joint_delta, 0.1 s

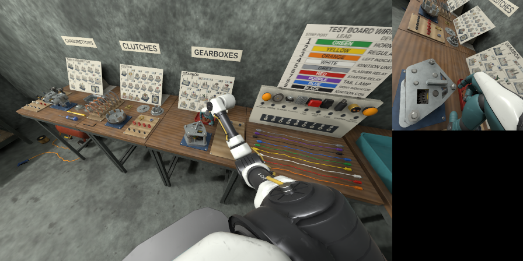R joints 28 28 87 35 -78 -12, 564 -387 137, 2 -1 -100, 98 19 1, 38, tips 16 15 110, 15 93 125, 7 43 74, -10 40 66, -22 39 60. Torso joints 434. Base. Head -29 46. Camera 63 -43 688, 61 -33 -72, -48 -88 0

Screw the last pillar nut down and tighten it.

R519500491510486484491t501507497i500497500m500500500r500500500l500500500 B500500500
